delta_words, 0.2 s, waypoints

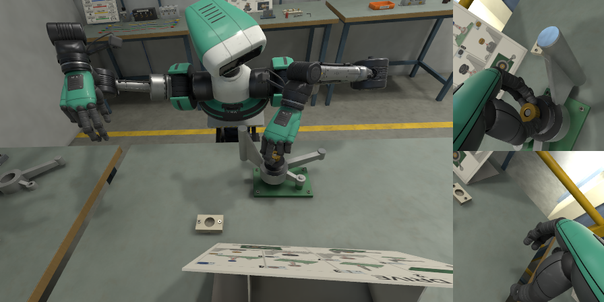R -345 331 465, 0 100 0, 19 0 -98, 62, tips 15 8 124, 24 85 126, 6 86 125, -10 40 66, -21 39 59. L 91 454 452, 2 100 0, 61 -2 79, 21, tips 16 -30 124, 24 -63 125, 6 -67 125, -10 -41 57, -21 -41 51. Base. Camera 573, -6 69 72, 100 9 0

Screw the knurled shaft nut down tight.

R right 0 open 1t500500500i500500500m500501500r500500500l500500499 L up 1 near 2 cw 29 tipleft 1 close 15t498487497i499505498m500507498r499500500l500500500 B500500500
